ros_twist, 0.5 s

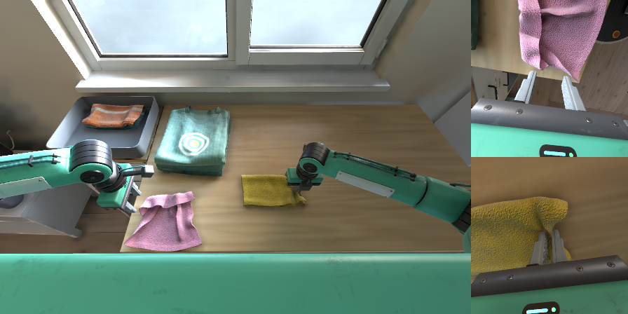R 467 -232 768, 1 0 -100, 0 -100 0, 9. L 363 301 899, 0 0 -100, -100 0 0, 42. Base. Head 0 54. Camera 126 1 1455, 58 0 -81, 0 -100 0

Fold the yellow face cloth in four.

right_twist: {linear: {x: 0.001, y: 0.008, z: 0.019}, angular: {x: -0.06, y: 0.00, z: -0.01}}
right_gripper: {position: 0.005}
left_twist: {linear: {x: 0.000, y: 0.000, z: 0.000}, angular: {x: 0.00, y: 0.00, z: 0.00}}
left_gripper: {position: 0.042}
cmd_vel: {linear: {x: 0.000, y: 0.000}, angular: {z: 0.000}}
head: {pan: 0.00, tilt: 0.00}
